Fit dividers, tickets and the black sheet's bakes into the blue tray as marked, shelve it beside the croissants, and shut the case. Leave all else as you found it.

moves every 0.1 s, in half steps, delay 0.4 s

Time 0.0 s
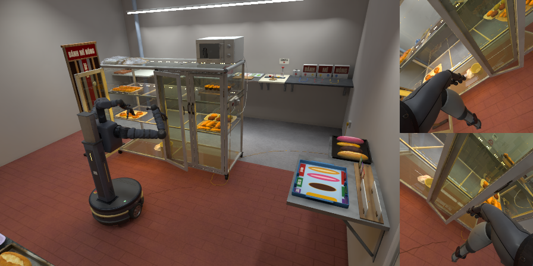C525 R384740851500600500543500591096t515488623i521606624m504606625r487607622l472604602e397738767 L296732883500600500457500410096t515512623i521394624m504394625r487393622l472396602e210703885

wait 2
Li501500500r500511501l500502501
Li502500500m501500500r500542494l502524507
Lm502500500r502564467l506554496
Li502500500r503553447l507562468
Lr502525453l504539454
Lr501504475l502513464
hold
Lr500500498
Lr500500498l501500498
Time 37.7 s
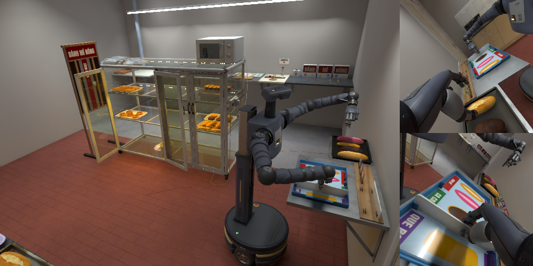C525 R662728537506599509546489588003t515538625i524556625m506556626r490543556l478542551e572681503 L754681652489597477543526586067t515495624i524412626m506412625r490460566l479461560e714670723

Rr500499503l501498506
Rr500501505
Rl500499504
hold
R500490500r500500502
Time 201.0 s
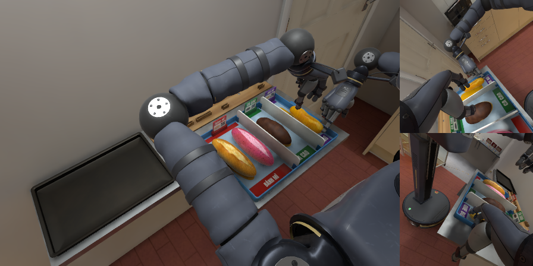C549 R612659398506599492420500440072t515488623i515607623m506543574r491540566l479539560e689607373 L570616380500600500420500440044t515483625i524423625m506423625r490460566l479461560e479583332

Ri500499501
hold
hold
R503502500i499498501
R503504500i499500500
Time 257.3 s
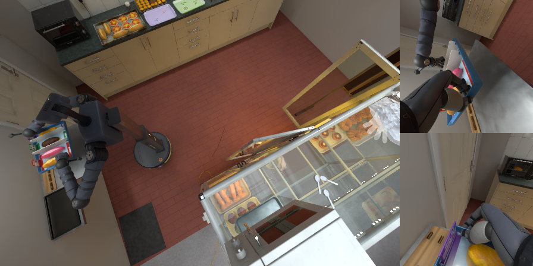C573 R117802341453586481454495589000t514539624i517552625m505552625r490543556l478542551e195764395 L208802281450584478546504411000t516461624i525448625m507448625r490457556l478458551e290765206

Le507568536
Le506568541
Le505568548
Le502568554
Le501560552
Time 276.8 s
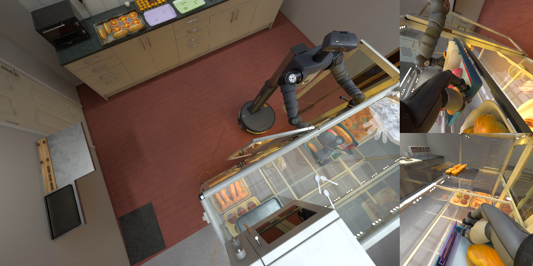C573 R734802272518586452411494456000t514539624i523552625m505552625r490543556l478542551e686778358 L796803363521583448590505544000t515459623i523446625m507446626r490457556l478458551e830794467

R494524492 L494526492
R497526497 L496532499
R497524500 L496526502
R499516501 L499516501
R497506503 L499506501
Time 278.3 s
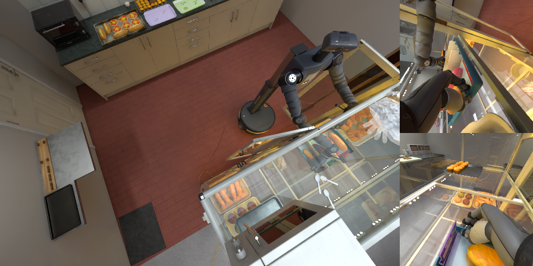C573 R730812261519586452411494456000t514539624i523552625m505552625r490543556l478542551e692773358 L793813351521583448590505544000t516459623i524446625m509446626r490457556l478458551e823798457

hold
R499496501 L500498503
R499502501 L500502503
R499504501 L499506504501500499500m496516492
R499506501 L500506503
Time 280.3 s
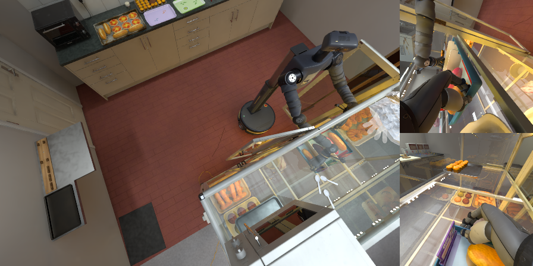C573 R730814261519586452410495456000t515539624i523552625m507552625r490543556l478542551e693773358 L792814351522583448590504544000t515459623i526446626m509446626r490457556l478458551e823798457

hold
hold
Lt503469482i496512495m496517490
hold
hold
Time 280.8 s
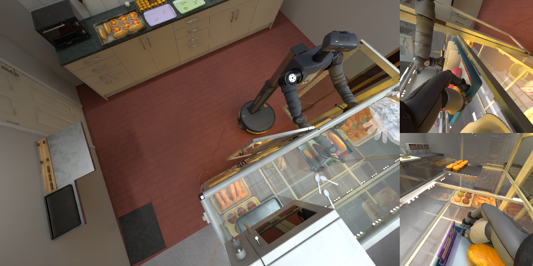C573 R730814261519586452410495456000t515539624i523552625m507552625r490543556l478542551e693773358 L792814351522583448590504544000t515458623i525445626m509446626r490457556l478458551e823798457

Lm499515492
R500500500t504530485i498490496m498484490 L499498501t503472486m500513493
Rt502515495i499495498m499492496 Lt501487495i499505498m500506497
Rt500499500i500501500m501500500 Lt500501500i500499500m499500500
Rt500498500i500502500m501502500 Lt500502500i500498500m499498500
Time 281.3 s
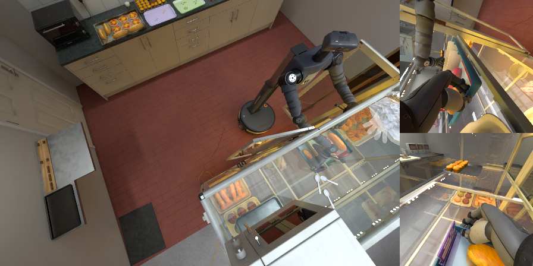C573 R730814261519586452410495456000t515539624i523552625m507552625r490543556l478542551e693773358 L792814351521583449590504544000t514458623i524445626m505445626r490457556l478458551e823798457

Rt500498500i500503500m500503500 Lt500503500i500497500m499497500
Rt500497500i500504500m500504500 Lt500503500i500496500m499496500
Rt500491500i500509500m500510500r500499502l500499501 Lt500509500i500491499m500491499r500501502l500501501
Rt500492500i500509500m500509500r500500504l501498505 Li499493500m501493499r500502506l501502505
Rt500495500m499507500r500499504l500498504 L500500500t500507501r500501504l500501503
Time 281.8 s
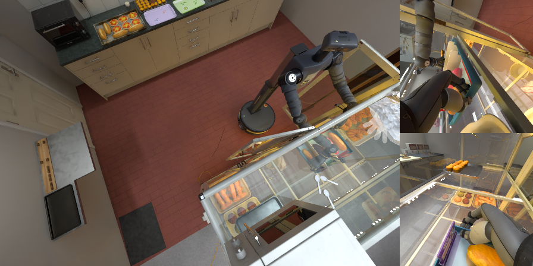C573 R730814261519586452410495456003t515536625i523554625m507554625r490543556l478542551e693773358 L792814351522583448590504544002t515461624i524443626m506444627r490457556l478458551e823798457

Rr500498506l501498504 Lr500503504l501502505
Ri501501500r500498505l500499504 Lr500502504l500501504
R501490501r500499504l501499504 L500492500
R503476503l500500503 L503482500
R504464504r500500502 L501470501r500500502l501500501
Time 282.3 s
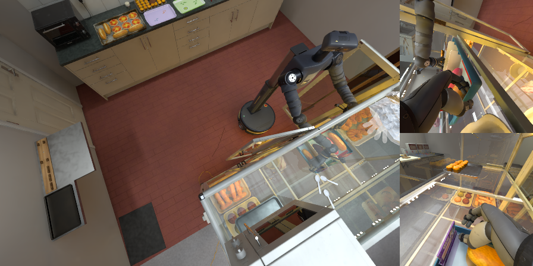C573 R730814261519586452410495456021t515529625i523564625m507564625r490542560l478540555e693773358 L792814351522583448590504544020t514470624i524435626m506435626r490458560l478460555e823798457

R506456505 L499462504l501500501
R508454518497500500500 L490462520r500499501
R511458535496500499500l501500500 L478468542r500499501
R516464553494500497500 L467474562
R520466564491500495500 L464480572
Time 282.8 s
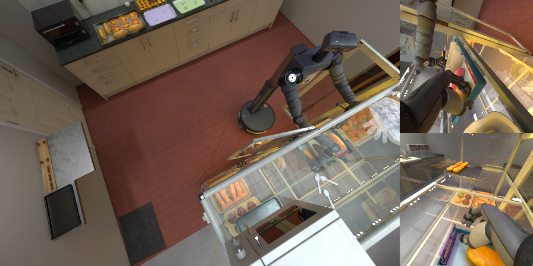C573 R731810261519586452410495456021t515529625i524565625m506565625r490540565l478539559e693772358 L793810351522583448590504544021t514471624i524435626m506435626r490461564l478461559e824797456

R512474573490500493500 L470486562
R499484581487500493500e452550513 L479492541
R490496585487500493500e445550515 L488496519
R484500586487500493500
R485500570488500492500
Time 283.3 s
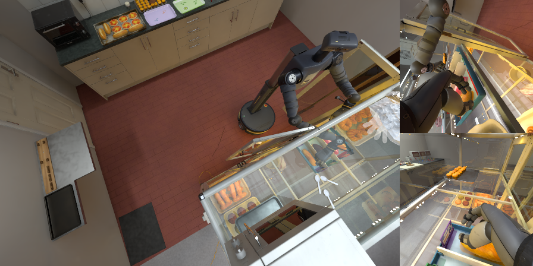C573 R735798274521582447410495456021t515529625i524565625m506565625r490540566l479539559e687778358 L785802365522583448590504544021t514471624i524435626m506435626r490460566l479461559e827796462

R491502549491500495500
R495502526
hold
hold
hold
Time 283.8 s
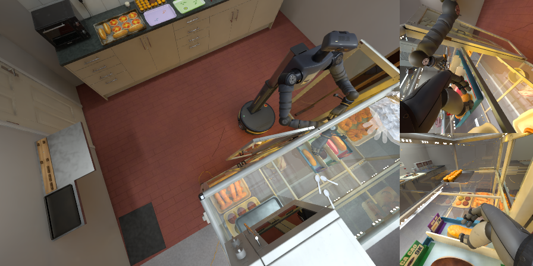C573 R732796294526574438410496457021t515529625i524565625m506565625r490540566l479539559e674791362 L783801369522583448590504544021t514471624i524435626m506435626r490460566l479461559e828796465

hold
hold
hold
R501502499 L501500499
hold
hold
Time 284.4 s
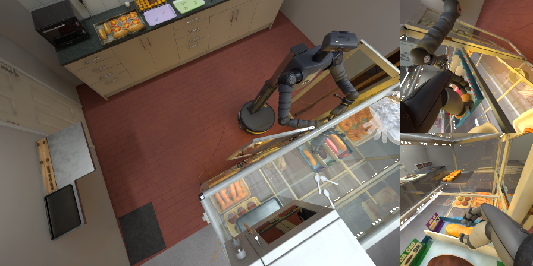C573 R732796296526573437410496457021t515529625i524565625m506565625r490540566l479539559e673792363 L783801369522583448590504544021t514471624i524435626m506435626r490460566l479461559e828796465

hold
B499500500
B493500500
B482500500
R499496504 B470500500
B460500500
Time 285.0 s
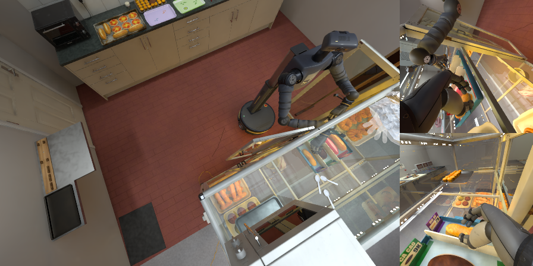C573 R732796296526573437410496457021t515529625i524565625m506565625r490540566l479539559e673792363 L784801369522583448590504544021t514471624i524435626m506435626r490460566l479461559e828796465

B452500501
B444500501
B439500501
L499500501 B435500500
B434500500
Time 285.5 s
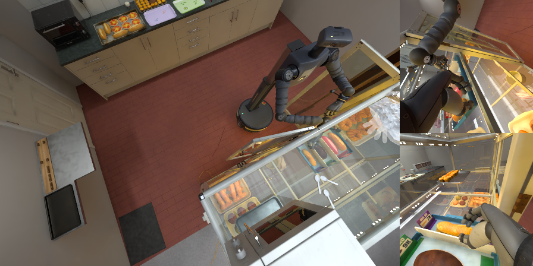C573 R726796308526573437410496457021t515529625i524565625m506565625r490540566l479539559e668792374 L777801381522583448590504544021t514471624i524435626m506435626r490460566l479461559e822796475

B434500500
B436500501
B440500501
B447500500
B455500500
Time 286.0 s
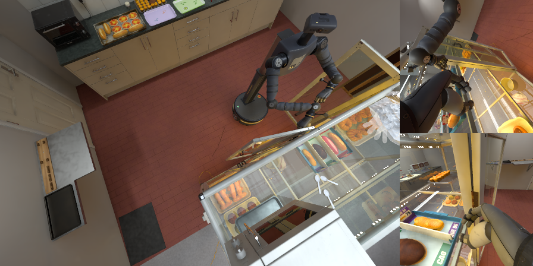C573 R711796339526573437410496457021t515529625i524565625m506565625r490540566l479539559e653792403 L762801412522583448590504544021t514471624i524435626m506435626r490460566l479461559e808796505

B465500500
B475500500
B486500500
hold
hold
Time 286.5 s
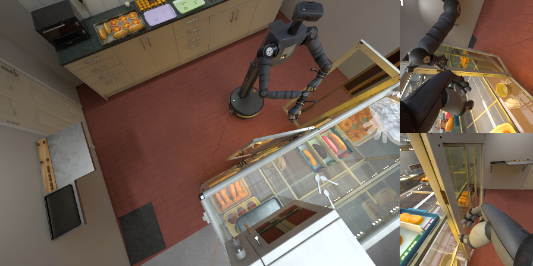C573 R699796364527573437410496457021t515529625i524565625m506565625r490540566l479539559e639792431 L749801437522583448590504544021t514471624i524435626m506435626r490460566l479461559e794796532

hold
hold
hold
Lt501500500
Lt512495500i501491501m500496501r500500501
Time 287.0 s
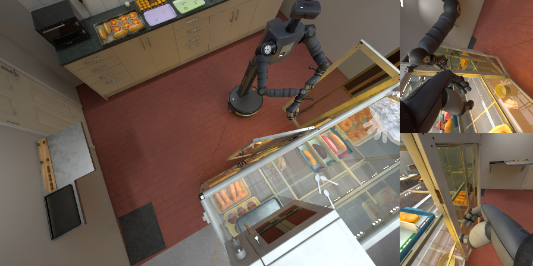C573 R696796369527573437410496457021t515529625i524565625m506565625r490540566l479539559e636792437 L747801443522583448589504544021t514471624i524435626m506435626r490460566l479461559e791796539

Lt537479493i503466499m501477505r500501513l500501504
Lt549460478i503443488m500444499r496478546l497496526
Lt539446463i502435473m499430486r491427549l489464544
Lt508443455i500458477m497440476r492397517l484425529
Lt492460467i500479484r496416488l485425505
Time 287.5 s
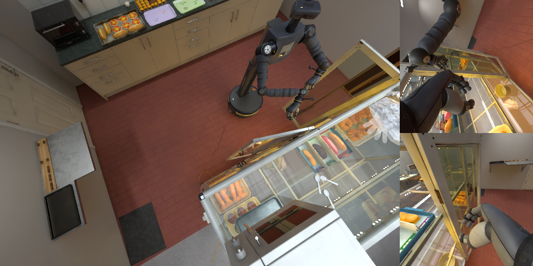C573 R696796370527573437410496457021t515529625i524565625m506565625r490540566l479539559e636792437 L747801443522583448590504544022t521469625i524430627m506433626r490460567l479461559e791796539

Lt489479482m499487489l487454486
Lt494494496i499505503m500499499
Lt500501502i498526512m500517510r501507505l499499499
Lt504505504i497547509m500542513r502531514l502515507
Lt504505505i497549498m500553505r503551510l505533508
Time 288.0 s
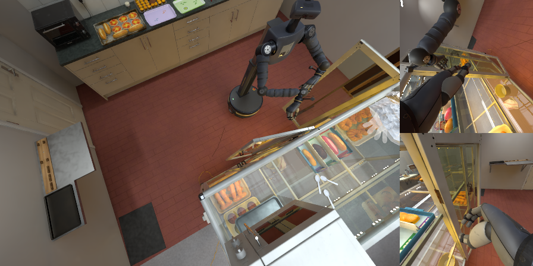C573 R696796370527573437410496457021t515529625i524565625m506565625r490540566l479539559e636792437 L747801443522583448590504544028t561400576i527361602m504353608r482361604l463389596e791796538

Lt502503503i499532493m500543496r503551501l506541500
Lt504504502r502534492l504532493
Lt502502501i500504498m500508497l502517493
Lm500505497
Lt501501500l500502499
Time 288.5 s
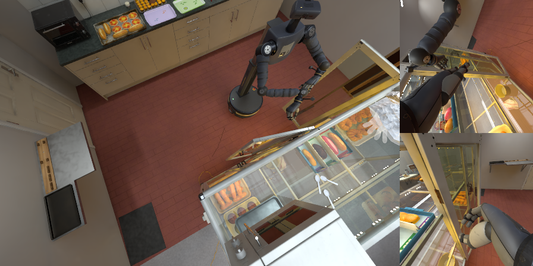C573 R696796370527573437410496457021t515529625i524565625m506565625r490540566l479539559e636792437 L747801443522583448590504544000t562401579i523412609m504399618r485398614l465407599e791796539

Rt512505500i501511502m500504501r500500501
Rt537522492i502535499m500524505r500499513l499501503
Rt550540478i503559488m500556499r497522546l497505526
Rt539554462i501560476m499570486r492573549l489537544
Rt507557455i500543475m498560476r493603516l485574529
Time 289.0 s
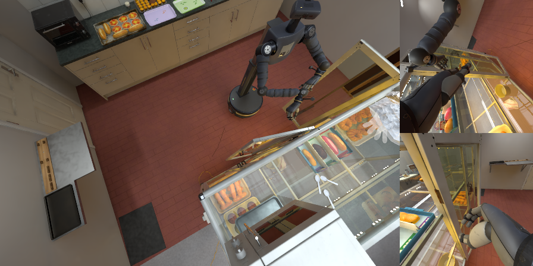C573 R696796370527573437410496457021t515529625i524565625m506565625r490540566l479539559e636792437 L747801443522583448590504544000t564404580i523419605m504416611r487421606l468431591e791796539

Rt490540468i500523481r495585487l485574505
Rt491520483m499512490r500535484l487546486
Rt495505497i500497502m499500500r500510491l497513492
Rt502498501i498473514m500482510r501494504l499501499
Rt503496504i497451512m500458513r502472512l502485507
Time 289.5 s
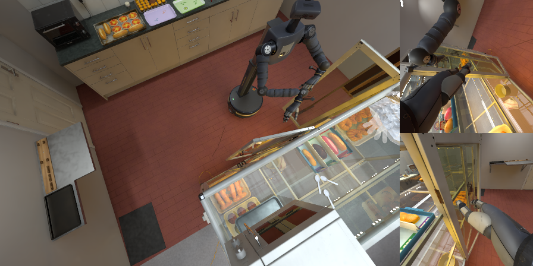C573 R696796370527573437410496457037t569583591i526633607m506636617r483603621l474572604e636792437 L747801443522583448590504544000t564404580i523419605m504416611r487421606l468431591e791796539

Rt505495504i497450500m500447504r503450510l505467507
Rt505495503i498467494m500458496r503452501l506458500
Rm500478494r502465492l504468493
Rt501498501i500494498m500492497l502483493
Rm500495497
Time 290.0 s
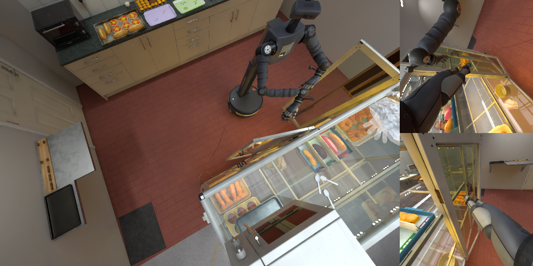C573 R696796370527573437410496457000t561600577i524605613m504619620r484624611l463608596e636792437 L747801443522583448590504544000t564404580i523419605m504416611r487421606l468431591e791796539

R500498500
R492484500496490507500 L508490500496490507500
R484466499491480516500 L518478498491480513500
R474448498488472525500 L525468496487472518500
R472438498486466528500 L529462494484464523500
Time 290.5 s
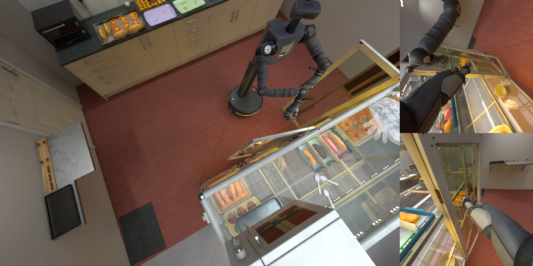C573 R696796370527573437410496457000t564596580i523581606m504586613r487579606l468569592e636792437 L747801443522583448590504544000t564404580i523419605m504416611r487421606l468431591e791796539

R470434497484464529500e428464480 L532460494483462525500
R470434497486464530500 L532460494483462525500
R470434497486462530500 L531460493483462525500
R472434498484462529500 L532460492483462525500
R469434499484464529500 L532458494484462523500
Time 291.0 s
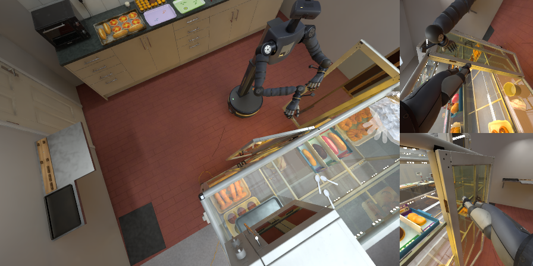C573 R691784369527572436425475439000t564596580i523580605m505584611r487579606l469568592e626789434 L753794441521581445574523563000t564404580i523419605m504416611r487421606l468431591e790798543

R470432497484464529500e424450500 L532460494484460523500
R470432497486462530500 L531460493481460523500
R470434497486462530500 L531460493483462525500e449534470
R469434499486462528500 L532458494484462523500
R470434497486464528500 L532458494484462523500
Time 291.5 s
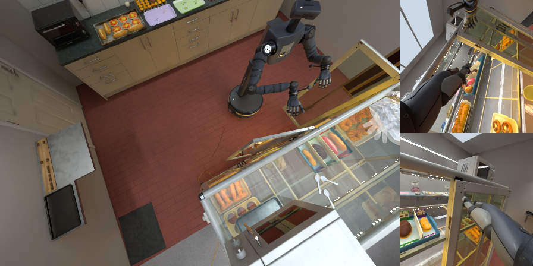C573 R683766368529571436460448424000t564596580i523580605m505584611r487579606l469568592e607778431 L762782440523577441540548578000t564404580i523419605m504416611r487421606l468431591e784805545

R470434497484464529500 L531460493483462522500
R470436497486464530500 L531460493484462523500
R463440485488470525500 L532458497484462523500
R453448468492482520500 L537454504485466522500e478492453
R437466442499500513500 L548444525492478514500e531472472
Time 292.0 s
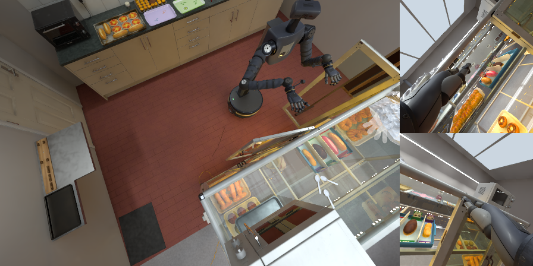C573 R675750368531571437500433425000t564596580i523580605m505584611r487579606l469568592e587764434 L770772438527573438503564577000t564404580i523419605m504416611r487421606l468431591e771813537

R423480421506516505500 L562428551500492506500e574452487
R420488410509526502500 L569422566504498501500e582442494
R418488409509528502500 L571420571504500501500
R415490409509528502500e522484482 L568420571506500503500
R412488406509528502500 L565420568506500503500
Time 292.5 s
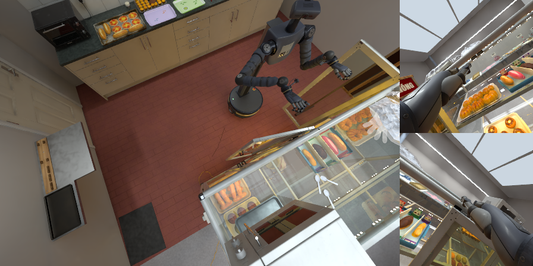C573 R661736358527573437528432433000t564596580i523580605m504584611r487579606l469568592e577753439 L781758441532571438467570563000t564404580i523419605m504416611r487421606l468431591e766812525

R412488406509528502500 L565420568504500501500
R417490407509528502500 L570424569506500503500
R434496412506524503500 L575444572506500503500
R455502418506518503500 L580470576506500503500e545464560
R480512427503512503500 L584498580506500503500e533490576
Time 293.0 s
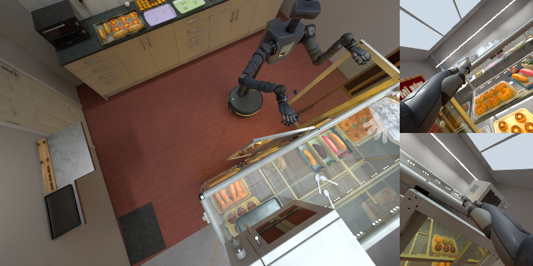C573 R637732333510579439511439422000t564596580i523580605m504584611r487579606l469568592e582749435 L800736460531575441465566566000t564404580i523419605m504416611r487421606l468431591e786795523

R503520438 L589516584
R512530451 L590524582503500503500
R511536464 L588526581506498503500
R505546480 L587528583507498504500
R501548493 L584528580506500503500e506498538
